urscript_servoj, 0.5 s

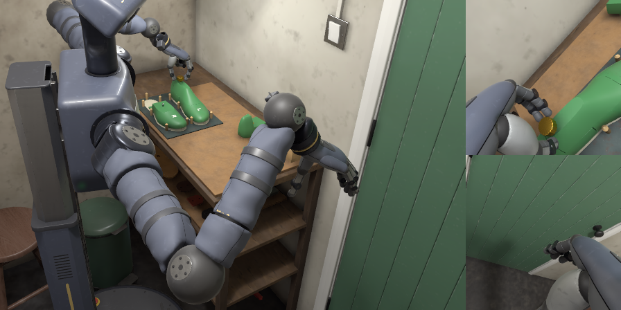R joints 57 75 -18 119 -101 99 -147, 448 -377 321, 0 0 -100, 100 0 0, 96, tips 15 -12 123, 21 106 124, 4 106 125, -13 107 122, -28 104 102. L joints 70 117 -87 104 105 -38 -16, 336 605 117, 0 0 -100, -100 -5 0, 29, tips 15 -25 125, 24 -69 125, 7 -69 125, -10 -41 62, -21 -39 56. Torso joints 713. Base. Camera 42 -1061 925, 25 78 -57, 96 -27 5
servoj([0.9976, 1.3154, -0.3219, 2.0782, -1.7630, 1.7214, -2.5637]) # right
rq_move(0) # right
set_thumb([0.015, -0.012, 0.123]) # right
set_index([0.021, 0.106, 0.124]) # right
set_middle([0.004, 0.106, 0.125]) # right
set_ring([-0.013, 0.107, 0.122]) # right
set_little([-0.028, 0.104, 0.102]) # right
servoj([1.2263, 2.0396, -1.5198, 1.8214, 1.8338, -0.6575, -0.2843]) # left
rq_move(178) # left
set_thumb([0.015, -0.025, 0.125]) # left
set_index([0.024, -0.069, 0.125]) # left
set_middle([0.007, -0.069, 0.125]) # left
set_ring([-0.010, -0.041, 0.062]) # left
set_little([-0.021, -0.039, 0.056]) # left
set_torso([0.713])
set_base([0.000, 0.000, 0.0000])

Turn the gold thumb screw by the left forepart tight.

servoj([1.0132, 1.3237, -0.3434, 2.0768, -1.7575, 1.7116, -2.5620]) # right
servoj([1.1458, 2.0383, -1.4587, 2.0206, 1.0927, -0.7733, 0.9266]) # left
set_thumb([0.015, -0.025, 0.124]) # left
set_ring([-0.010, -0.041, 0.065]) # left
set_little([-0.021, -0.039, 0.059]) # left
